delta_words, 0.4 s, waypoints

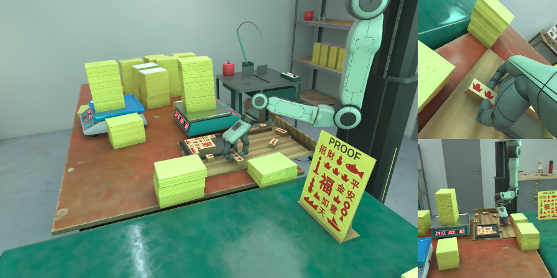R 90 636 1095, 0 100 0, -92 0 -39, 12, tips 23 34 128, 24 78 130, 8 52 78, -13 50 69. Base. Camera 1439, -2 44 90, 100 4 0

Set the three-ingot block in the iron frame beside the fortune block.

R right 1 up 30 close 12t501508497i502490496m500502498r500502498
